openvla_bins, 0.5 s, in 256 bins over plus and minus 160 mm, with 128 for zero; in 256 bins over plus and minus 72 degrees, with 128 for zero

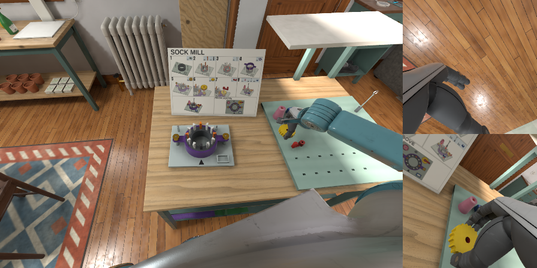R 330 -17 667, 1 59 81, 32 -77 56, 52, tips 15 12 124, 21 78 125, 4 79 125. L -248 861 347, 15 92 -37, 18 -39 -90, 96, tips 15 12 123, 21 -106 124, 4 -106 125. Base. Head -21 54. Camera 1427, 0 -59 -81

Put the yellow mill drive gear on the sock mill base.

28 100 138 128 99 88 98 128 128 128 128 128 128 128 128 128 128 128 128 128 128 128 255 128 128 128 128 128 128 128 128 128 128 128 128 128 128
